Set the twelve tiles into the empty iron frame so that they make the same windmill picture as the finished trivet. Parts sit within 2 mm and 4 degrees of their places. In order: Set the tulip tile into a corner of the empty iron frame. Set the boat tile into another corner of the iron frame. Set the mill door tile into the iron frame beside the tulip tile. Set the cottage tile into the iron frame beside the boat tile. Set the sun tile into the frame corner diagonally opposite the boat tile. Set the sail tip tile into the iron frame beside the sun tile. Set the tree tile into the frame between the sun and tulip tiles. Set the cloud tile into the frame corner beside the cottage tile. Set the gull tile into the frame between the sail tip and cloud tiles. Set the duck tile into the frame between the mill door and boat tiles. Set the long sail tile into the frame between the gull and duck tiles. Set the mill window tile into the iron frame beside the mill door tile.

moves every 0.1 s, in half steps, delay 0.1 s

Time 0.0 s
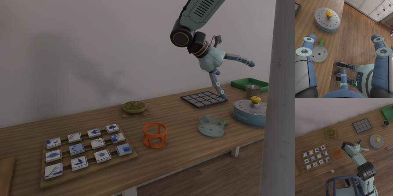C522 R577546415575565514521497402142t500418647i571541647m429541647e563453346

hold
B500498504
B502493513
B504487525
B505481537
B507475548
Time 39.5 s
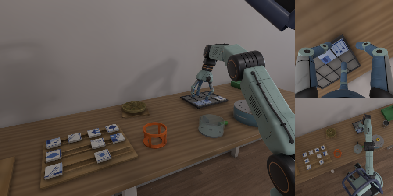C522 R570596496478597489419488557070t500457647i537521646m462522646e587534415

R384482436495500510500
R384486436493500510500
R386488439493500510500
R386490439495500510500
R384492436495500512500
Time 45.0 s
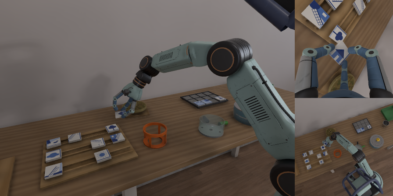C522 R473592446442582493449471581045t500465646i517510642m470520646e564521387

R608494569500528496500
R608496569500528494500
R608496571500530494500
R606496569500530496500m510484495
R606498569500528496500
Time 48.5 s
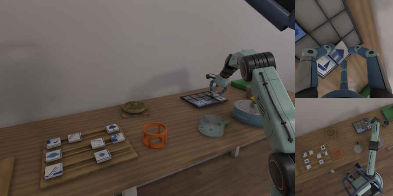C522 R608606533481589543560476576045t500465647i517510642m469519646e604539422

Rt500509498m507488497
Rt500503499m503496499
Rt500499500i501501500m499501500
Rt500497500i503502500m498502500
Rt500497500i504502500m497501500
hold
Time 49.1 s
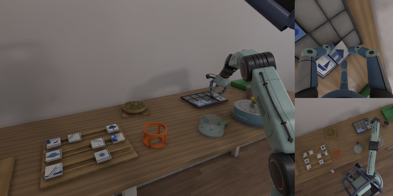C522 R608606533481589543560476576050t500462647i519511642m467521647e604539422

Rt500500499i508504502m500499500
Rt500501500i509505503
Ri509506503m501499500
Ri507504502m501499500
hold
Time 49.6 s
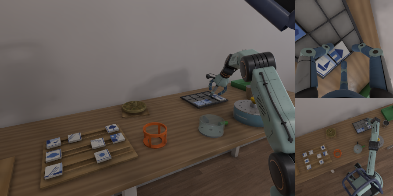C522 R608606533481589543560476576059t500462647i530518646m466520647e604539422

hold
R498484498t500494500i506503501m496502500
R493466492500498500500
R472452472502492500500t500496500m496502500
R449450451502484502500
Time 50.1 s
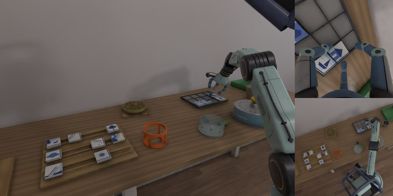C522 R606601531481588543559476577069t500457647i536521647m464521647e602535418

R426454431500476502500i501501500
R413464418500472500500
R408472410500472500500
R406478408500470502500
R406482410500468502500
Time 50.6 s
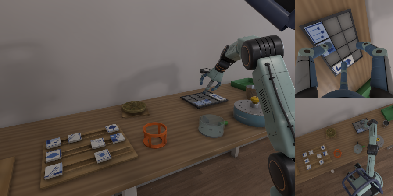C522 R584591510471588538541475588071t500457647i538522647m463522647e592519400

R406484410500468502500
R404486408500470502500
R404488408498470502500
R404490406498468502500
R406490408500468502500
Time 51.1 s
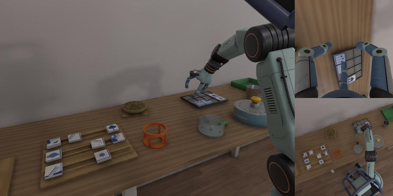C522 R558587485460587529514475596071t500457647i538522647m463522647e586510382

R406490408500468502500
R404492408498468502500
R404494408498470502500
R404496408498468502500
R404496406500468502500
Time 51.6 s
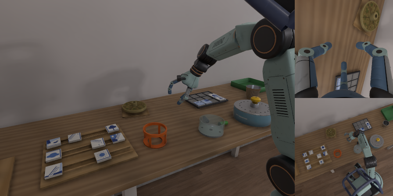C522 R532585460452586517487474596071t500457647i538522647m463522647e584506368

R404496408500468504500
R404496408498468504500
R406498408498468502500
R404500408498470502500
R404502408498470504500
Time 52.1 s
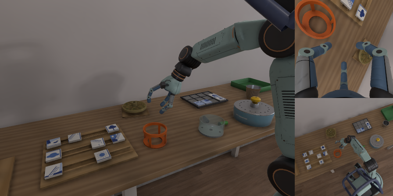C522 R507584434448586502461474588071t500457647i538522647m463522647e585505364

R402504405500468504500
R402504405500468502500
R404508408498468502500
R404510408498468504500
R402516405498468504500
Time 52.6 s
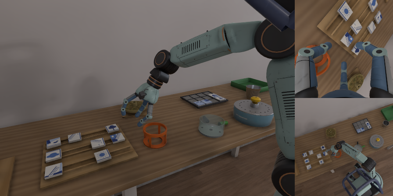C522 R481586408449585487437474573071t500457647i538522647m463522647e578508367

R406524410498470502500
R419536423498474502500
R436546438498480502500
R460546463500488502500
R483540485500494502500
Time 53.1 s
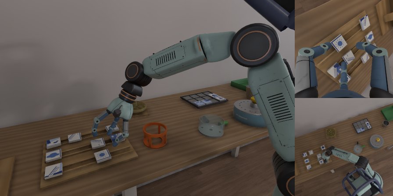C522 R459595387452584475422473557071t500457647i538522647m463522647e564514370

R496524496
hold
hold
hold
R490520495
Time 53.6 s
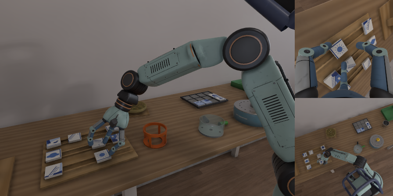C522 R459598386452584474422473556071t500457647i538522647m463522647e563515371

R482538493500502500500
R484540495
R496528498
R502514500
R500506500
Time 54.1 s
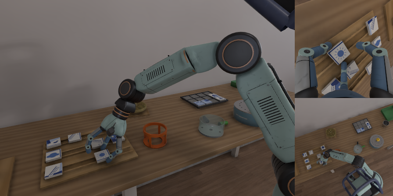C522 R456606385452584474422473557071t500457647i538522647m463522647e559517372

hold
hold
Rt500506500i495497500m505497500
Rt500512500i489494500m510494500
Rt500512500m510494500
Rt500502499i497498499m503498499
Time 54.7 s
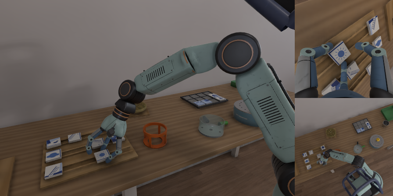C522 R456607385452584474422473557057t500464647i531518647m467520647e559517372

Rt500504498i496497498m507494497
Rt500508497i492495496m512490495
Rt500510497i491495497
Rt500513497i491495497m513489496
Rt500513497m511488497
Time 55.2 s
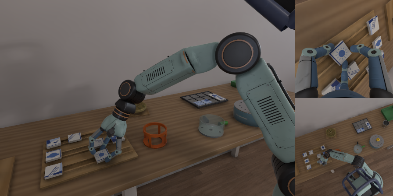C522 R456607385452584474422473557047t500464646i521512643m471520646e559517372

Rm510486496
Rm510485496
R500496500
R502482502
R506464506500504500500m510484496
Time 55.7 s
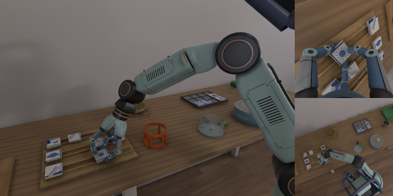C522 R456606385452584474422473557044t500466646i517510642m471521646e560517372

R523446522500518498500
R541436541500534498500
R564440564502550498500
R579452579502562496500
R585464584500568496500m511484495
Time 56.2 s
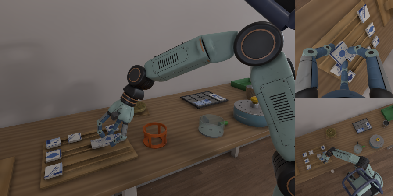C522 R469590399447585493447473580044t500465646i517510642m470520647e575509367

R585474586500568496500
R585480588500568494500
R587482588498568494500
R587486586498568496500
R589490586500570496500
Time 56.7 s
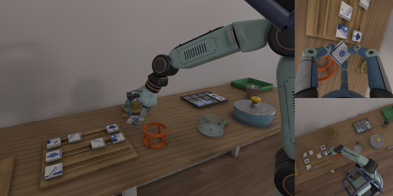C522 R493585423455586523504476597044t500465647i517510642m470520647e588504360

R589492586498568494500m510483495
R589492586498568494500
R591496588498570496500
R591496588498570496500
R591498586498570496500
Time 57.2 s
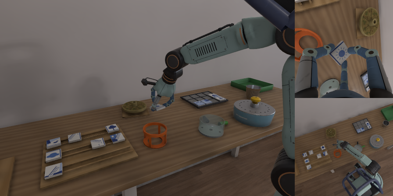C522 R515583444476588541556478580044t500465647i517510642m470519647e588504360

R591500584498568496500
R591504584496568496500
R591504584496568498500
R593506584498570498500
R593508582498570498500
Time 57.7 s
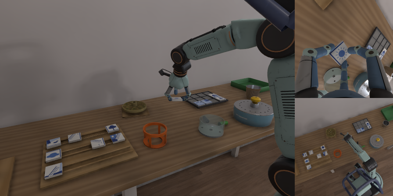C522 R543583469508590543594479526044t500465647i517510642m469519647e581507369

R593512582498570498500
R593516582498568500500
R591520580498568500500
R589524578498566500500
R582532571498562500500
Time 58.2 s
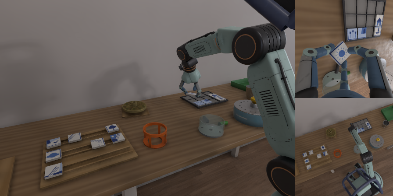C522 R566586487529591530594480471044t500465647i517510642m469519647e577518391

R568538559498552500500
R544538537500532500500
R523536518500516498500
R508520507
hold
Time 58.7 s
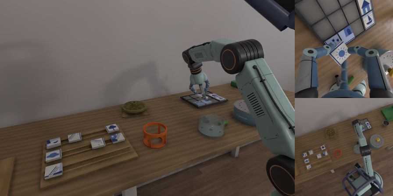C522 R579596498537591517579479442044t500465647i517510642m469519647e578527405

R500500500502500500500
hold
hold
B501500500
B508496500
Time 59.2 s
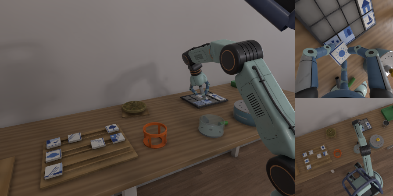C522 R579596498537591518579480442044t500465647i517510642m469519647e578526404

B521490500
B536483500
R498504504498500500500 B545479499
R498502502 B548478499
B544480500
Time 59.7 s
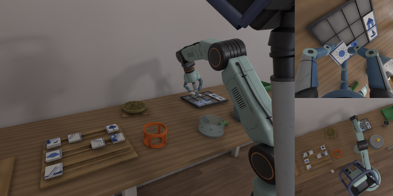C522 R571596517537591517579479442044t500465647i517510642m469519647e569526423

B535484500
B521490500
hold
hold
hold
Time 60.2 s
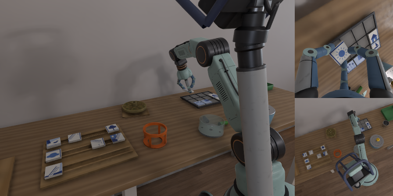C522 R566596527537591517579479442044t500465647i517510642m469519647e564527433

hold
hold
hold
R500518500502502500500
R500536502504504502500
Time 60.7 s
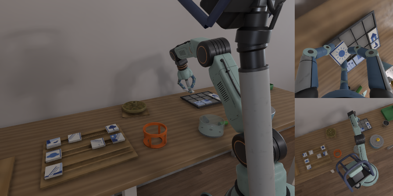C522 R566599527537591518578480441044t500465647i517510642m469519647e564527433

R498544504
R498542502502502502500
R500530500
R500516500m509484495
R500506500
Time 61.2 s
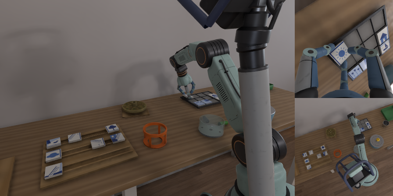C522 R566606527536592518578482440044t500465647i517510642m469519647e564528434

hold
hold
Rt500506498m506493498
R500500500t500501500m500500501
Rt500498500i502501500m498501500
Rt500496500i504502501m496501500
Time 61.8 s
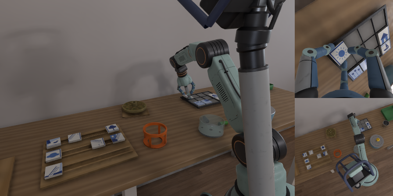C522 R566606527536592518578482440046t500464647i517510642m468521647e564528434

hold
hold
Rt500501500i508505502m501499500
Rt500501500i510506503
Ri510506503
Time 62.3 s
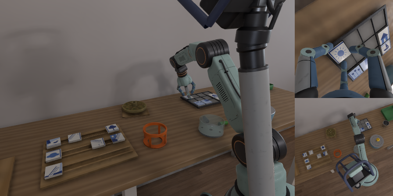C522 R566606527536592518578482440055t500461647i524514644m466521647e564528434

Ri507504502m501499500
hold
hold
R498484498t500495500i506503500m496502500
R490466493500498498500
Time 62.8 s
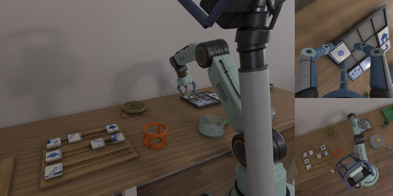C522 R566606527536592518578482440061t500461647i533519646m467520647e564528434

R467454476500490498500i504503500
R441452456500480498500
R416458434502474498500
R401470423502470498500
R393478419500466496500
